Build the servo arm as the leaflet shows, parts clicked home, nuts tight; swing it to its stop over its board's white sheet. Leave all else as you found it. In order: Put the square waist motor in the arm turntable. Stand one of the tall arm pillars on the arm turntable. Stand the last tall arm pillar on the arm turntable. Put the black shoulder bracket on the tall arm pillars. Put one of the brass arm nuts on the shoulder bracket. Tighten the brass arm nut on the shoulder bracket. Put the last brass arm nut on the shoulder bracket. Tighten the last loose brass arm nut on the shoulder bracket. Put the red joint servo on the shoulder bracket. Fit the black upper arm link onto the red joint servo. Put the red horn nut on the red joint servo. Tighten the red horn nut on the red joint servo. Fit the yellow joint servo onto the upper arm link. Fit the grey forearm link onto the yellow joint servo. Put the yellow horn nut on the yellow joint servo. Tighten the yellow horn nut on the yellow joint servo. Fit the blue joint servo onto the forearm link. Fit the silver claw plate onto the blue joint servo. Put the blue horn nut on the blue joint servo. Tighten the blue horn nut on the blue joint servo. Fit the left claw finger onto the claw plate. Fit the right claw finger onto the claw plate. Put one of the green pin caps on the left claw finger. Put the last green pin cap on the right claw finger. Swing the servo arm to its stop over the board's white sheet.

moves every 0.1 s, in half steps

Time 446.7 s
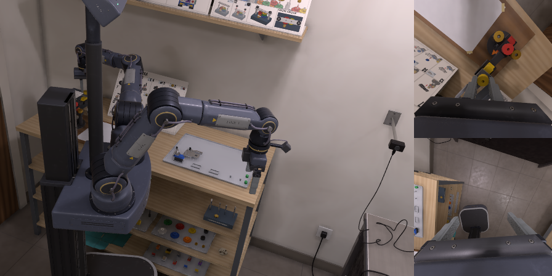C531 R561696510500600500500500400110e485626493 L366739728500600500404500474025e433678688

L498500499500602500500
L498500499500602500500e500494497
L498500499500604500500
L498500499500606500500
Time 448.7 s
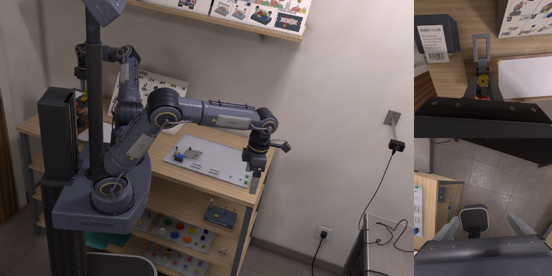C531 R561696510500600500500500400110e485626493 L366739728500600500587500451025e429666683

L500500497500604500500
L498500499500606500500e494492495
L498500499500606500500
L498500499500602500500
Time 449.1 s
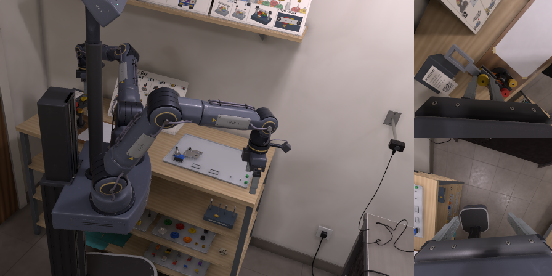C531 R561696510500600500500500400110e485626493 L366740728500600500527500404025e427663682

L498500499501596498515
L498500499501562498509
hold
hold
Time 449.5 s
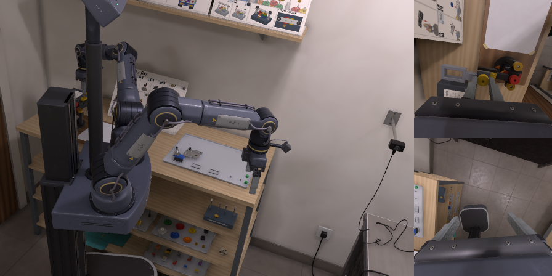C531 R561696510500600500500500400110e485626493 L366740728500600500471500404025e425662681

L498500499502500501500
hold
hold
hold
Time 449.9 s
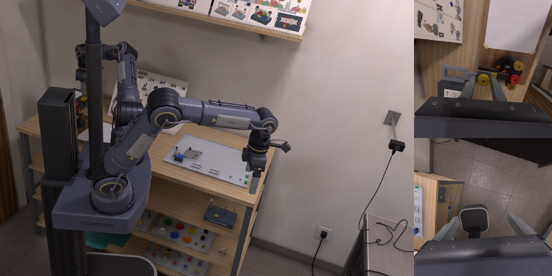C531 R561696510500600500500500400110e485626493 L366740728500600500471500404034e425662681

L500498497500492500500
L500498497500456500500e508510506
L500498497500418500500
L498498499500400500500
